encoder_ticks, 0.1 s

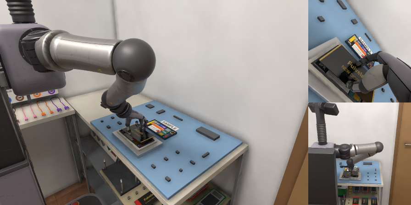R joints 100 69 28 142 3 61 -73, 325 -170 60, 0 0 -100, 100 0 0, 50, tips 13 13 105, 19 70 106, 6 81 106, -9 36 48. Torso joints 792. Base. Camera -28 -756 486, 56 72 -40, 78 -62 -2
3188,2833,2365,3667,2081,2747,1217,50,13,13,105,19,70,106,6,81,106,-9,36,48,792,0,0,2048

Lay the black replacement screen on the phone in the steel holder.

3190,2862,2354,3667,2059,2715,1219,36,13,26,103,19,69,106,5,70,105,-9,36,48,792,0,0,2048
